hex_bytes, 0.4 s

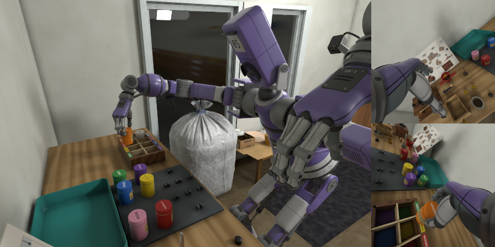R -283 368 892, -1 100 0, -26 -1 -97, 43, tips 14 16 124, 23 74 126, 6 74 125, -10 42 56. L 176 169 271, 0 100 0, 93 0 37, 96, tips 15 12 123, 21 -106 124, 4 -106 125, -13 -107 122. Base. Camera 528, -1 36 93, 100 3 0

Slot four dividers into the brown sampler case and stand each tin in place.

5A43E380280281C846B58800800800800800800800800800800800800800800800800800800000800800800800800800800800800800800800800800800
